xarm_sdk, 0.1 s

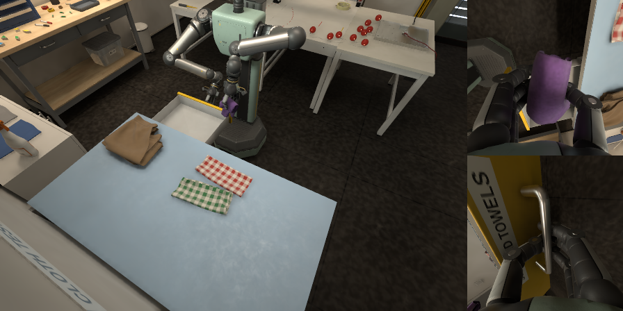R 349 -97 699, 73 1 -68, -68 -1 -73, 0, tips 0 -2 142, 23 -2 144, 0 10 147, -23 -2 144. L 530 210 973, 17 -3 -99, 97 -17 17, 24, tips 0 26 144, 23 -16 147, 0 -16 146, -23 -16 147. Base. Camera 1394 723 1824, -52 -29 -80, -49 87 0
right.set_servo_cartesian([349.3, -96.9, 699.0, -132.8, -0.1, -89.5])
right.set_gripper_position(0)
right.move_thumb(0.0, -1.9, 142.2)
right.move_index(23.0, -2.1, 143.8)
right.move_middle(0.0, 9.6, 146.6)
right.move_ring(-23.0, -2.4, 143.8)
left.set_servo_cartesian([529.7, 209.8, 972.8, 170.2, -0.1, 79.8])
left.set_gripper_position(159)
left.move_thumb(0.0, 25.6, 144.4)
left.move_index(23.0, -15.8, 146.8)
left.move_middle(0.0, -15.6, 146.5)
left.move_ring(-23.0, -16.1, 146.9)
base.move(0.0, 0.0, 0.0)

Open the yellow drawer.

right.set_servo_cartesian([342.0, -96.7, 701.3, -133.0, 0.0, -89.5])
right.set_gripper_position(2)
right.move_thumb(0.0, 15.7, 130.7)
right.move_index(23.0, -9.0, 140.4)
right.move_middle(0.0, -6.0, 140.2)
right.move_ring(-23.0, -10.4, 139.7)
left.set_servo_cartesian([529.3, 209.8, 973.1, 170.1, -0.1, 79.8])
left.set_gripper_position(146)
left.move_thumb(0.0, 24.8, 144.1)
left.move_index(23.0, -15.3, 146.8)
left.move_middle(0.0, -15.2, 145.5)
left.move_ring(-23.0, -15.6, 146.9)
base.move(0.1, 0.1, 0.0)
